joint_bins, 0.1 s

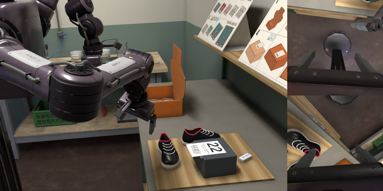R joints 74 42 -86 108 -63 0 98, 430 -32 999, -2 45 -89, -81 51 28, 110. L joints 148 17 -126 137 -41 28 -155, 301 64 1118, 0 0 -100, 0 -100 0, 110. Torso joints 833. Base. Camera 383 -906 1449, 8 93 -37, 99 -11 -5

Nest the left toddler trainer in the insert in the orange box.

140 118 117 127 127 125 121 255 129 128 128 128 128 129 128 255 127 128 128 128
